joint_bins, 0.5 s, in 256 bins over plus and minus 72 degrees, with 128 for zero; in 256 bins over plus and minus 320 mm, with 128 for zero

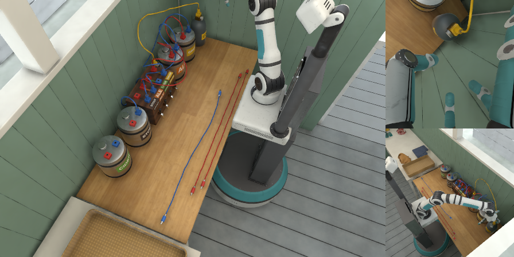R joints 47 29 68 0 65 50, 534 -501 415, 22 -22 -95, -14 -97 20, 70, tips 0 -43 147, 113 -37 129, 26 35 147, -25 35 147, -112 -36 130. Torso joints 667. Base. Camera 66 958 1395, 20 -47 -86, -92 -38 0

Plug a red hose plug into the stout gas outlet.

139 107 177 128 108 45 61 128 132 128 128 128 128 126 125 128 130 125 128 128 128 128 128 128 128 128
